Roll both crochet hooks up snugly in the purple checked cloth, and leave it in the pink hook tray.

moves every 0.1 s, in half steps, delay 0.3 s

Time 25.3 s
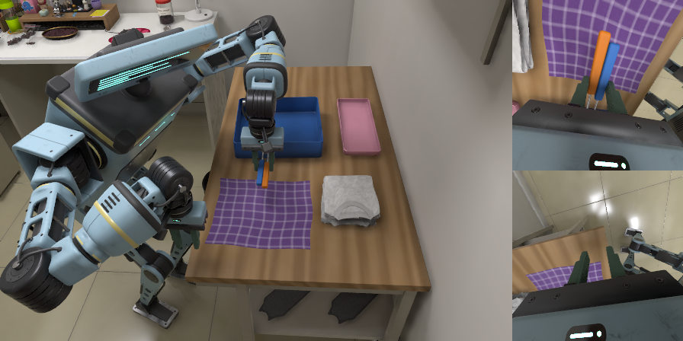C542 R451698400500600500400500508032e391665356 L493698464500600500400500507031e499633542

R519502521 L463578468
R518502519 L482590486
R515502516 L495584496
R511500511 L500564500
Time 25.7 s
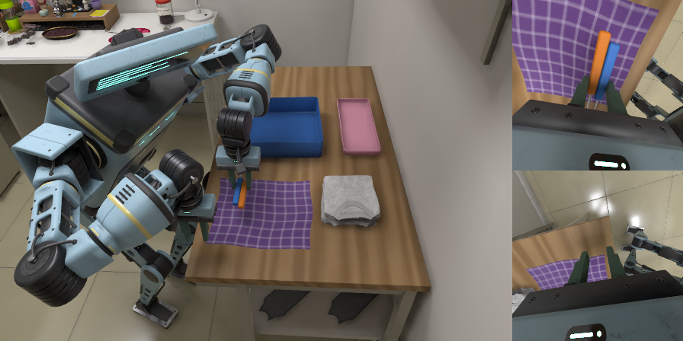C542 R455698405500600500400500508032e398663358 L479705452500600500400500508031e496634527

R509500508 L500540500500500500511
R504500505 L500518500
hold
hold
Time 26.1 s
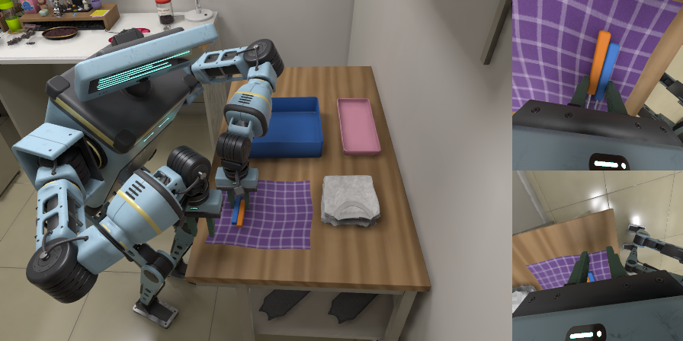C542 R458698408500600500400500508032e402663360 L477721451500600500400500508031e498642522

R501502502 L501496502
R501512512 L499472506
R502522526 L494450512500500500490e494466515
R502534542 L481456540
R504542550 L467474571
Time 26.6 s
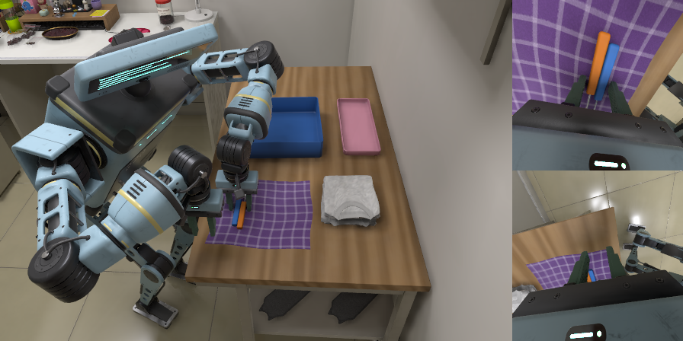C542 R459698409500600500400500508032e403663360 L477722451500600500400500508042e498643522

R506544553 L459488590
R505542549e534516517 L456496593
R504536540e525510513 L460500582
R502526529 L470500562
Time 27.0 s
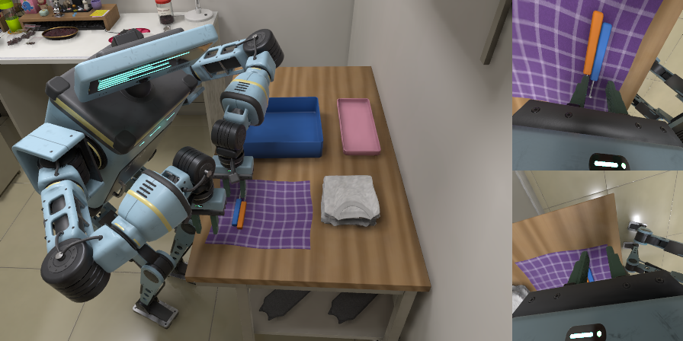C542 R459705417500600500400500508032e408666362 L473714459500600500400500508032e498637529

R502512516 L483500534
R501504504
hold
L500500500
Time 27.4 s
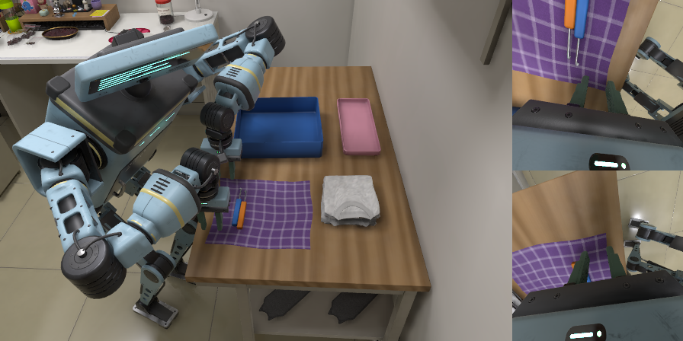C542 R460713426500600500400500508032e414669365 L465713476500600500400500508032e499633541

R497502500 L500502500
R493518498 L498518501500492500500
R490536497 L497536500500486500500
R492542496 L497540500500488500500e502512483
